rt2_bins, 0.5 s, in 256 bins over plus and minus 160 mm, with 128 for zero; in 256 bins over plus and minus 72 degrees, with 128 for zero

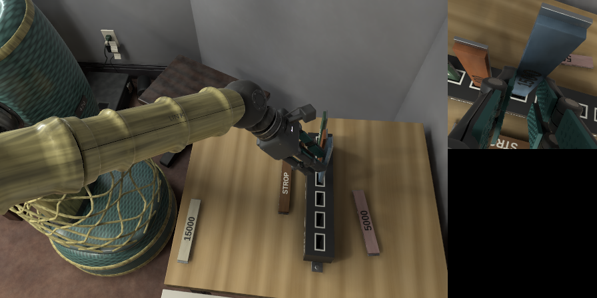R 814 -110 135, 61 4 -79, 6 -100 0, 24. Camera 768 -529 850, -18 50 -85, 98 20 -9

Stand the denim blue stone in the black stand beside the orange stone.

0 129 129 108 128 129 128 254
